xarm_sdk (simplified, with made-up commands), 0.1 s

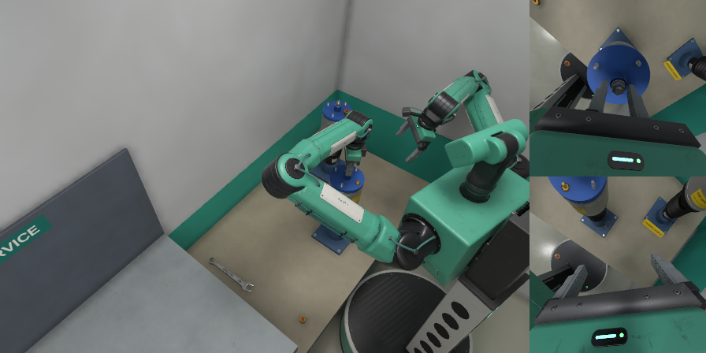R 363 -92 1099, 26 23 -94, 87 -49 12, 110. L 424 115 1056, -1 2 -100, 78 -63 -2, 34. Base. Camera -193 844 2091, 56 -34 -76, -55 -83 -4
right.set_servo_cartesian([362.9, -91.6, 1099.2, 172.8, -18.8, 63.1])
right.set_gripper_position(850)
left.set_servo_cartesian([424.2, 115.2, 1056.0, -179.0, -0.6, 51.2])
left.set_gripper_position(263)
base.move(0.0, 0.0, 0.0)

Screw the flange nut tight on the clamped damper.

right.set_servo_cartesian([362.8, -91.6, 1099.1, 172.7, -18.8, 63.1])
left.set_servo_cartesian([424.3, 115.4, 1055.1, -179.0, -0.6, 51.2])
left.set_gripper_position(54)
base.move(0.0, 0.1, 0.0)
